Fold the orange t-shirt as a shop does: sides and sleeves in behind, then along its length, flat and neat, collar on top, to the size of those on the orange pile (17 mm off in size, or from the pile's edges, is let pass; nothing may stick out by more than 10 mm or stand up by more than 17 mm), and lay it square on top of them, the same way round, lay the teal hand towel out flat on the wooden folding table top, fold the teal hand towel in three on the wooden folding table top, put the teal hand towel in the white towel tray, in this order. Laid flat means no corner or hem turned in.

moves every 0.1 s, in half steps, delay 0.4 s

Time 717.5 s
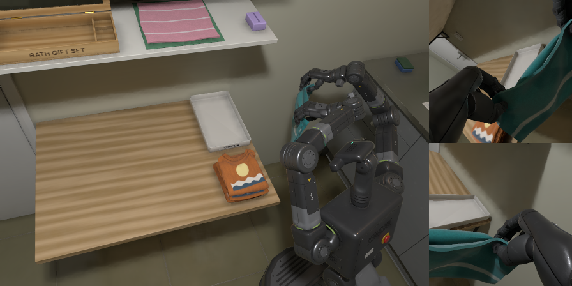C550 R615744537468595502422473556001t518543622i521561626m505557625r487552622l472554609e709756513 L604744491474596510584528454002t515459623i523441626m503441626r487447622l472447609e582714417

B545446568
B544447567
B542448566
B539452560
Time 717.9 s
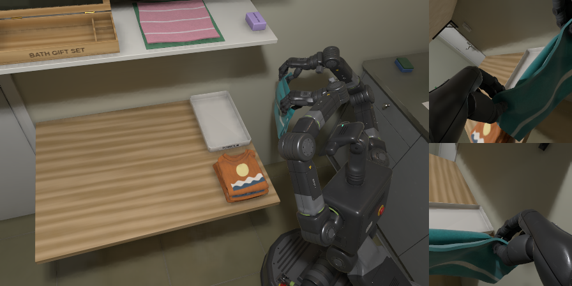C550 R592744552469595496413473541001t519543622i521561626m505557625r487552622l472554609e690756544 L590744505472596505591528470002t514459623i523441626m503441626r487447622l472447609e582714428

B536456555
B531461548
B526467541
B520475531
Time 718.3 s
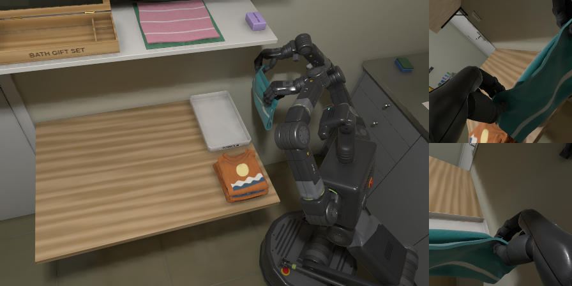C550 R566744563470595490406473523001t519543622i521561626m505557625r487552622l472554609e663756575 L574744516472596500595528488002t514459623i523442626m503441626r487447622l472447609e581714439

Rm500493497 B513483521
B507490512
hold
Rt500523489
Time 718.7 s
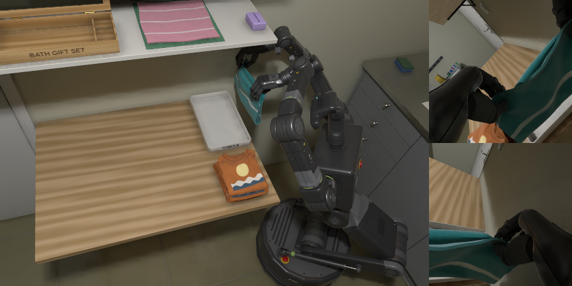C550 R547744568472595486404473510001t519543622i521561626m505557624r487552622l472554609e640756593 L561744522472596496596528501002t513459623i523442626m503441626r487447622l472447609e578714447

hold
hold
Ri499479492m500493497
hold
